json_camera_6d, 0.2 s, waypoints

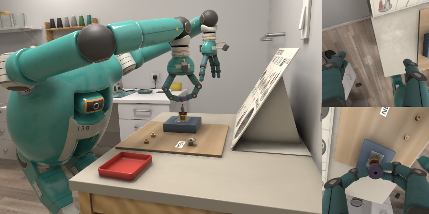R 71 -21 879, 5 98 21, -99 7 -12, 21, tips 0 -21 129, 12 18 131, -12 18 130. L 207 -132 1119, 4 98 20, -57 19 -80, 126, tips 0 75 145, 12 -74 147, -12 -74 147. Camera 266, -4 -98 -20
{"right": {"position": [0.071, -0.021, 0.879], "rotation": [0.135, 0.199, -0.971, -0.990, 0.072, -0.123], "gripper": 0.021, "thumb": [0.000, -0.021, 0.129], "index": [0.012, 0.018, 0.131], "middle": [-0.012, 0.018, 0.130]}, "left": {"position": [0.207, -0.132, 1.119], "rotation": [0.821, 0.080, -0.565, -0.569, 0.187, -0.801], "gripper": 0.126, "thumb": [0.000, 0.075, 0.145], "index": [0.012, -0.074, 0.147], "middle": [-0.012, -0.074, 0.147]}}

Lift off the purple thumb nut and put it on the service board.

{"right": {"position": [0.058, -0.014, 0.844], "rotation": [-0.264, 0.212, -0.941, -0.964, -0.012, 0.267], "gripper": 0.007, "thumb": [0.000, -0.015, 0.127], "index": [0.012, 0.013, 0.128], "middle": [-0.012, 0.012, 0.128]}, "left": {"position": [0.206, -0.131, 1.119], "rotation": [0.821, 0.082, -0.565, -0.569, 0.188, -0.800], "gripper": 0.126, "thumb": [0.000, 0.075, 0.145], "index": [0.012, -0.074, 0.147], "middle": [-0.012, -0.074, 0.147]}}
